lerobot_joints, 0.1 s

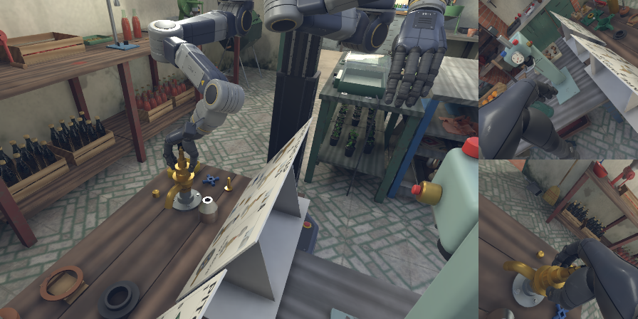R joints 9 83 -99 64 66 -109 143, 542 -137 124, -1 0 -100, 2 -100 0, 32, tips 15 23 124, 24 70 125, 5 70 125, -10 40 60, -21 40 54. L joints -37 104 60 115 -79 -103 -75, 422 294 374, 0 0 -100, -100 0 0, 96, tips 15 12 123, 21 -106 124, 4 -106 125, -13 -107 122, -28 -104 102. Torso joints 616. Base. Camera 1022 224 546, -76 -32 -56, -41 91 4
{"right_j1.pos": 9.3, "right_j2.pos": 82.9, "right_j3.pos": -99.4, "right_j4.pos": 63.6, "right_j5.pos": 66.0, "right_j6.pos": -108.6, "right_j7.pos": 142.5, "right_grip.pos": 33, "right_thumb_x.pos": 15.0, "right_thumb_y.pos": 23.4, "right_thumb_z.pos": 124.2, "right_index_x.pos": 24.0, "right_index_y.pos": 70.4, "right_index_z.pos": 125.4, "right_middle_x.pos": 5.5, "right_middle_y.pos": 69.9, "right_middle_z.pos": 125.2, "right_ring_x.pos": -9.6, "right_ring_y.pos": 40.3, "right_ring_z.pos": 60.2, "right_little_x.pos": -20.9, "right_little_y.pos": 40.2, "right_little_z.pos": 54.4, "left_j1.pos": -36.5, "left_j2.pos": 104.5, "left_j3.pos": 60.4, "left_j4.pos": 114.6, "left_j5.pos": -78.7, "left_j6.pos": -103.3, "left_j7.pos": -75.4, "left_grip.pos": 100, "left_thumb_x.pos": 15.1, "left_thumb_y.pos": 12.0, "left_thumb_z.pos": 123.1, "left_index_x.pos": 21.1, "left_index_y.pos": -105.7, "left_index_z.pos": 124.2, "left_middle_x.pos": 4.0, "left_middle_y.pos": -106.2, "left_middle_z.pos": 125.3, "left_ring_x.pos": -12.5, "left_ring_y.pos": -106.9, "left_ring_z.pos": 121.5, "left_little_x.pos": -28.1, "left_little_y.pos": -104.4, "left_little_z.pos": 102.2, "t1.pos": 615.7, "forward.pos": 0.0, "left.pos": 0.0, "turn_left.pos": 0.0}

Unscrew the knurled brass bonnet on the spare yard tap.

{"right_j1.pos": 16.2, "right_j2.pos": 86.0, "right_j3.pos": -104.2, "right_j4.pos": 78.6, "right_j5.pos": 59.7, "right_j6.pos": -98.0, "right_j7.pos": 128.2, "right_grip.pos": 18, "right_thumb_x.pos": 17.0, "right_thumb_y.pos": 44.4, "right_thumb_z.pos": 118.2, "right_index_x.pos": 22.0, "right_index_y.pos": 60.4, "right_index_z.pos": 122.4, "right_middle_x.pos": 5.5, "right_middle_y.pos": 59.9, "right_middle_z.pos": 121.3, "right_ring_x.pos": -9.7, "right_ring_y.pos": 40.3, "right_ring_z.pos": 58.1, "right_little_x.pos": -20.9, "right_little_y.pos": 40.2, "right_little_z.pos": 52.4, "left_j1.pos": -36.5, "left_j2.pos": 104.5, "left_j3.pos": 60.3, "left_j4.pos": 114.4, "left_j5.pos": -78.7, "left_j6.pos": -103.2, "left_j7.pos": -75.3, "left_grip.pos": 100, "left_thumb_x.pos": 15.1, "left_thumb_y.pos": 12.0, "left_thumb_z.pos": 123.1, "left_index_x.pos": 21.1, "left_index_y.pos": -105.7, "left_index_z.pos": 124.2, "left_middle_x.pos": 4.0, "left_middle_y.pos": -106.2, "left_middle_z.pos": 125.3, "left_ring_x.pos": -12.5, "left_ring_y.pos": -106.9, "left_ring_z.pos": 121.5, "left_little_x.pos": -28.1, "left_little_y.pos": -104.4, "left_little_z.pos": 102.2, "t1.pos": 614.9, "forward.pos": -0.1, "left.pos": 0.0, "turn_left.pos": 0.0}
